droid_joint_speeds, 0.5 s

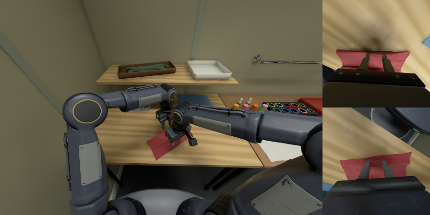R joints -27 14 7 114 -21 62 13, 348 -74 50, 6 4 -100, -53 85 0, 36. L joints -23 42 19 79 -25 77 -99, 451 -34 49, -6 -4 -100, 52 -85 0, 36. Torso joints 309. Base. Head 0 42. Camera 56 -1 550, 74 0 -67, 0 -100 0

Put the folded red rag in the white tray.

[0.04, 0.08, -0.02, 0.07, -0.05, -0.17, -0.07, 0.63, 0.05, -0.01, -0.01, 0.16, 0.03, -0.15, 0.07, 0.64, 0.000, 0.000, 0.000, 0.000, 0.00, 0.00]
